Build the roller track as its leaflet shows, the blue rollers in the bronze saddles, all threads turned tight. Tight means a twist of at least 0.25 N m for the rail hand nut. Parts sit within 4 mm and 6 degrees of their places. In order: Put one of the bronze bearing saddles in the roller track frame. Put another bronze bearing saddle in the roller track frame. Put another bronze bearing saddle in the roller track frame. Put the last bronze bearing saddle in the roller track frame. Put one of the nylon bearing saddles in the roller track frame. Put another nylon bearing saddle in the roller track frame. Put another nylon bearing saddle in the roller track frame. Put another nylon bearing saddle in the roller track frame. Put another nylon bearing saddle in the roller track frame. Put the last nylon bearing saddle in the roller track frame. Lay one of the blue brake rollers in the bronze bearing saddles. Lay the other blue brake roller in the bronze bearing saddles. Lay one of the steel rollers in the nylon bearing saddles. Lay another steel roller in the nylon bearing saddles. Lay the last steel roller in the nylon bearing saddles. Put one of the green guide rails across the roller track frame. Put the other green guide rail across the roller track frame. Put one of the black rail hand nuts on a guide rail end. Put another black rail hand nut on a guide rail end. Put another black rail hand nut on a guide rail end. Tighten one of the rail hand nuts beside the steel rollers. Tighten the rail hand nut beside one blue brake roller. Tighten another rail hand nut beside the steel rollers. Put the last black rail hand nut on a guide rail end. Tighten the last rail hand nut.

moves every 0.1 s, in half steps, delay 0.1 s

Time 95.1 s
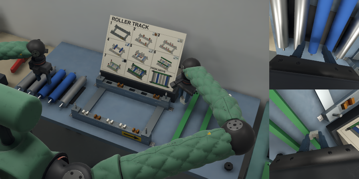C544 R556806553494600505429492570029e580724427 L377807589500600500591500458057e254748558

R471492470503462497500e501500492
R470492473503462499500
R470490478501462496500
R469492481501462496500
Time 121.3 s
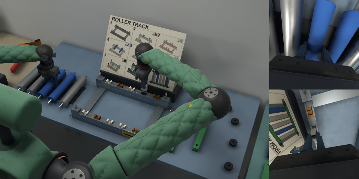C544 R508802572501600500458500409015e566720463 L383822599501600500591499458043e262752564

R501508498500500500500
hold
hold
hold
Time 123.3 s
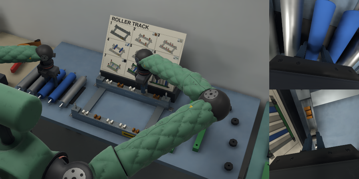C544 R508810572500600500458500409015e567723463 L383822599501600500591499458043e262752564

R501508496
R501508498
R501508498
R501510498
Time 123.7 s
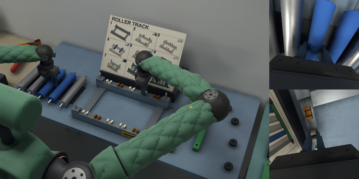C544 R508812572500600500457500409015e567724464 L383822599501600500591499458043e262752564

R501506498
hold
hold
R501498498
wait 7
R501498498500500500510
hold
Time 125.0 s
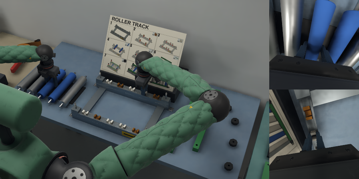C544 R508813572500600500458500409015e567725464 L383822599501600500591499458043e262752564

hold
hold
R501492496 L499490497
R503472493 L501464498
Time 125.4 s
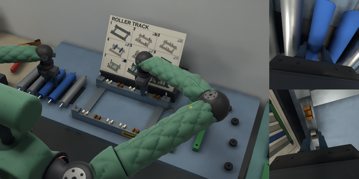C544 R508813572500600500458500409025e567725464 L383822599501600500591499458043e262752564

R507452488500498500521 L509434493
R518450475502488501500 L536420478
R530464462502476501500 L566424463
R544482453500468500500 L588442455e576478548
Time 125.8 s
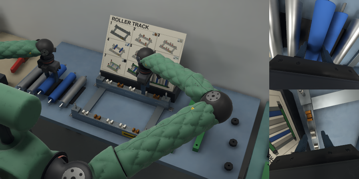C544 R511805569500600501463501407046e569722460 L387810597501600500591500458043e263749565

R551492447498464499500 L598458452e588478551
R551496445498464499500 L597466449e593482549
R550498442500464500500 L595468449e596486546
R550492442500464500500 L594462451e599482543
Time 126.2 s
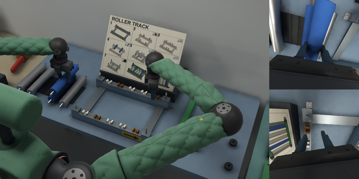C544 R521804558500600500488500401046e574724447 L408803587500600500591500458043e279744574

R551494440500462500500 L597464449e606486541
R550496442500462500500 L597466448e608486537
R549496444500464500500 L594468451e608480531
R550498442498464499500 L597466449
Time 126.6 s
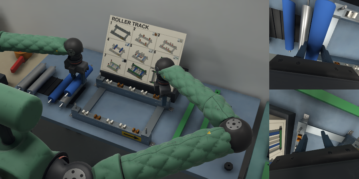C544 R532803546500600501516501401046e579726432 L428796576500600500591500458043e299740582

R550496442498464499500e513514445 L596466451
R548494441500462500500e510516446 L597466449
R548492443500462500500e510514442 L592474450
R548494443500464500500 L587500452
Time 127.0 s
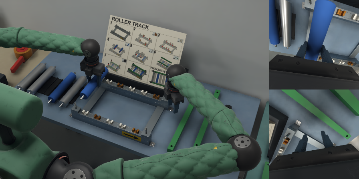C544 R543803534500600501542501409046e583729416 L449790566500600500591500458043e322735587

R547494445498464499500 L579530457
R548496443499462497500 L554562471e573534507
R547496445501464498500 L524576488e544542504
R545494444500464500500 L503566497e520540503
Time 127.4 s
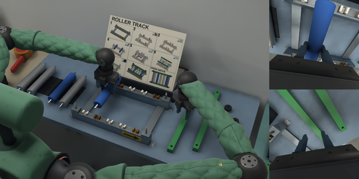C544 R554803523500600501565500424046e584733402 L464799559500600501591501458043e340737588

R548492443498464499500 L496548499
R548492443498464499500 L496520499
R548498443500464500500 L498508499
R544504448500464500500
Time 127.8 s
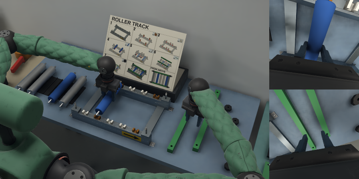C544 R564802511500600500583500444046e584738387 L464809558500600500591500458043e342743589

R535512458501468498500
R523524474499482497500 L496494500
R509530487e501504503
R501518496e502496511
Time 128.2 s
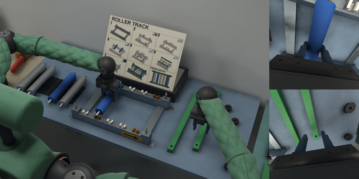C544 R571806503500600500592500460046e583743377 L464809558500600500591500458043e342743589

R499502497500500500500
hold
hold
hold
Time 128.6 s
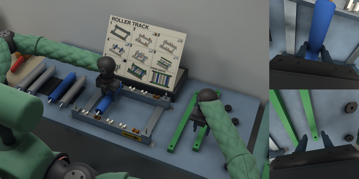C544 R572808503500600500592500460046e583743377 L464809558500600500591500458043e342743589

hold
R495496502
R493496502
hold
hold
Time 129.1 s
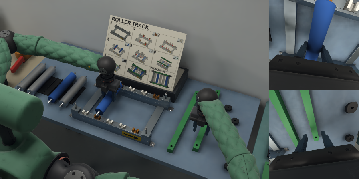C544 R571808503500600500592500460046e583743377 L464809558500600500591500458043e342743589

hold
L498496499
L496500499
L496504499
L496506500
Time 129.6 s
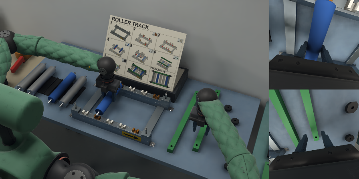C544 R571808503500600500592500460046e583743377 L464810558500600500591500458043e342743589

L498506499
L498506499
L498506499
L496504499
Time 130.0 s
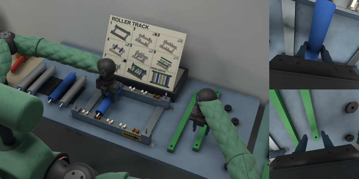C544 R571808503500600500592500460046e583743377 L464812559500600500591500458043e342745589

L496504499
L498504499
L498504499
hold
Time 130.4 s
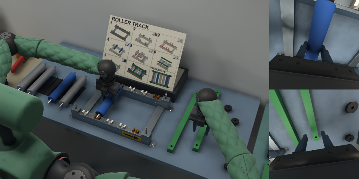C544 R571808503500600500592500460046e583743377 L464814559500600500591500458043e342746589

hold
L498494499
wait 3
L496498499500500500511
hold
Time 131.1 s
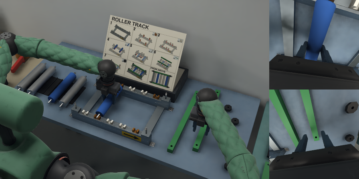C544 R571808503500600500592500460046e583743377 L464814559500600500591500458043e342746589

hold
hold
L498490499
L498466499
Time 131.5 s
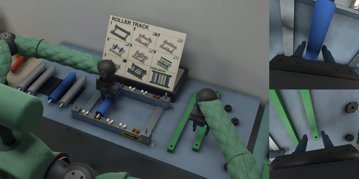C544 R571808503500600500592500460046e583743377 L464814559500600500591500457054e342746589

L489444502
L464432510
L437438519500500500503
L413462526e419488494
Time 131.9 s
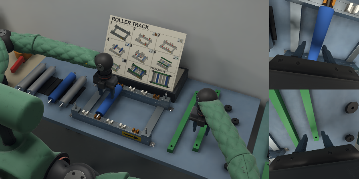C544 R571808503500600500592500460046e583743377 L460803560500600500591500458054e338742589

L400486530500500500500e405500491
L397498533e400504487
L399500534
L402498533
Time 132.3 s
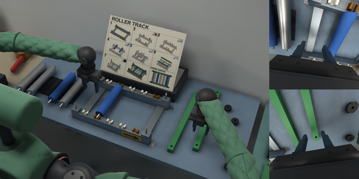C544 R571808503500600500592500460046e583743377 L439800567500600500590500457057e317740587

L398498531
L397498533
L395498533e404506465
L398500531e407506462
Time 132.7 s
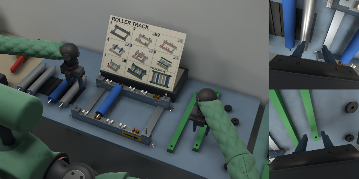C544 R571808503500600500592500460046e583743377 L418800574500600500590500457057e294742581

R498496499 L400500532e413510460
L404508532e423516460
L419518527e436514465
L449528517e465516480
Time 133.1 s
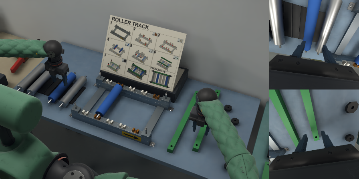C544 R571808503500600500592500460046e583743377 L398802581500600500591500458057e274744571

L478528507
L494518500
hold
hold
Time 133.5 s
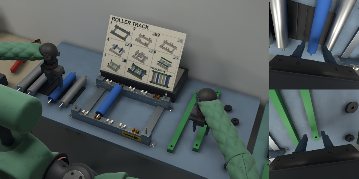C544 R571808503500600500592500460046e583743377 L394807582500600500590500457057e268746568

hold
hold
L510514523
L521530547
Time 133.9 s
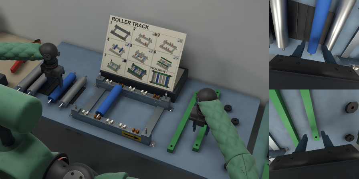C544 R571808503500600500592500460046e583743377 L394807583500600500591500457057e268746568

L521544547
L513550533
L506548517501500498500
L500542504
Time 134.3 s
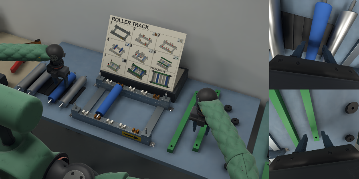C544 R571808504500600500592500460046e583743377 L398817592500600500590500457057e273750571

L498524499
L498512499
hold
hold
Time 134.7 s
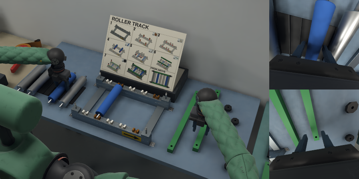C544 R571808503500600500592500460046e583743377 L398822592500600500591500457057e274752572

L498496499500500500460
L496496499500500500460
L496498499500500500460
L496498499500500500460
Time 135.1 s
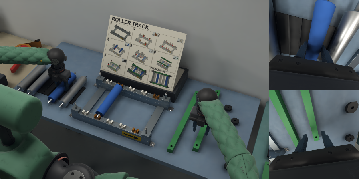C544 R571808503500600500592500460046e583743377 L398822592500600500590500457043e274753572

L498494499500500500490
L498468499500500500490e503484503
L496434499500500500490e506470502
L497400497
L502386494
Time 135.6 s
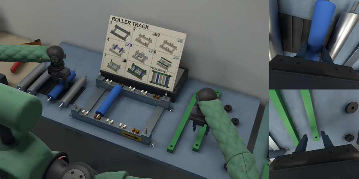C544 R571808504500600500592500460046e583742377 L398816592500600500591500458043e274749572

L516382491
L534398483e538460519
L562430468e565468531
L585460458e587474540
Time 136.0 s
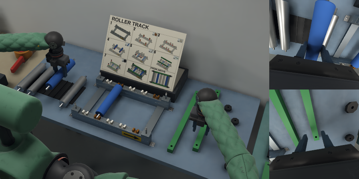C544 R571808503500600500592500460046e583743377 L402794590500600500591500458043e277741573

L598490452e601486543
L598502452501500498500e603494540
L599510448e603502538
L594508451e607504533
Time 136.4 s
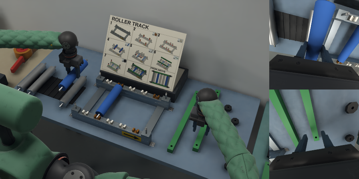C544 R571808503500600500592500460046e583743377 L422791581500600500591500458043e295737580

L595510449e609500529
L597512449e615502525
L596510451e612504520
L599510450e618508516
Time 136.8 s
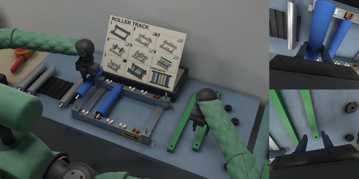C544 R571808503500600500592500460046e583743377 L443794570500600500591500458043e317736586

L596510451e616510510
L596510451e618508505
L597510449e620508499
L599510450e620510495
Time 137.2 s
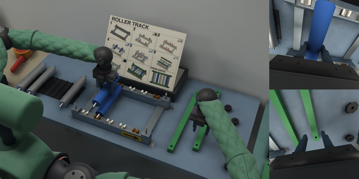C544 R571808503500600500592500460046e583743377 L464798560500600500591500458043e341737588

L596510451e618512490
L597510449e617514485
L594510451e617514479
L596510451e617518474
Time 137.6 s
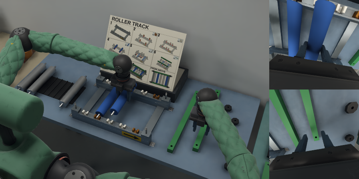C544 R571808503500600500592500460046e583742377 L485801549500600500591500458043e364738586

L593508452e612514470
L585508458e600516470
L562514468e578520474
L532522483e547522484
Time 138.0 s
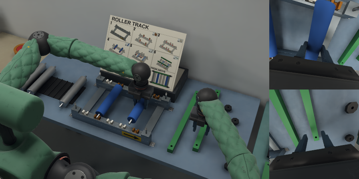C544 R571808503500600500592500460046e583742377 L506804539500600500591500458043e386740581

L511514494
L501504498
hold
hold
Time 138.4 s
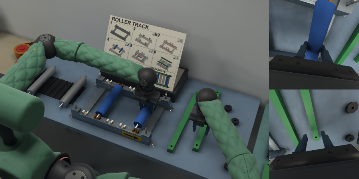C544 R571808503500600500592500460046e583743378 L511808537501600500591500458043e391742579

hold
hold
hold
L494498498
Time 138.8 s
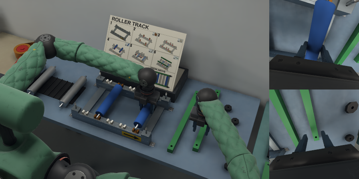C544 R571808503500600500592500460046e583743377 L511808537501600500591500458043e391742579

L494502498
L494504498
L496504499
L498504499
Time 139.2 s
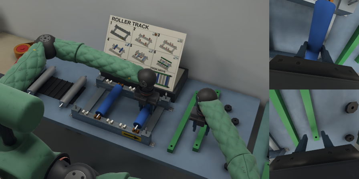C544 R571808503500600500592500460046e583743377 L510810537501600500591500458043e391743579

L498504499
L496504499
L496504499
L498504499
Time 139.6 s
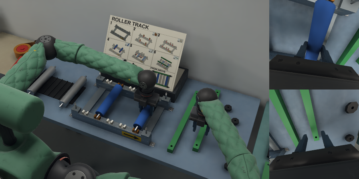C544 R571808503500600500592500460046e583743377 L510812537500600500591500458043e391744579

L498504499
L496504499
L496504499
hold
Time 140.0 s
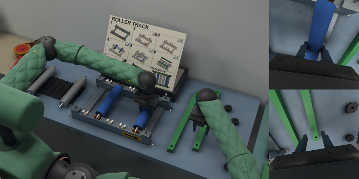C544 R571808503500600500592500460046e583743377 L510814537501600500591500458043e391745579

hold
hold
L498494499
hold
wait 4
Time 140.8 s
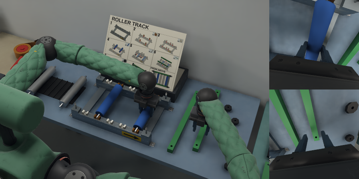C544 R571808503500600500592500460046e583743377 L510814537500600500591500458043e391745579

hold
hold
L496496499500500500511
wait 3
L498492499
L498466499
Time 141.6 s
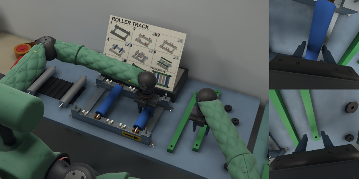C544 R571808503500600500592500460046e583743377 L510814537500600500591500458054e391745579

L489440502
L458432514
L426438525500500500503
L405464536
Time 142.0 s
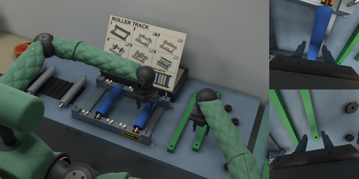C544 R571808503500600500592500460046e583743378 L507804538500600500591500457054e387740580

L392486540
L391498539
L393500538e396504520
L391500539e394500515
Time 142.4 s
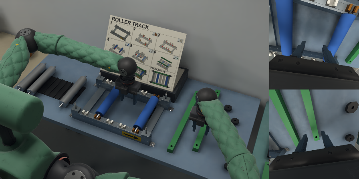C544 R571808503500600500592500460046e583743377 L486800546501600500591499458057e366739586

L391498539
L391498539
L391498539
L391500539
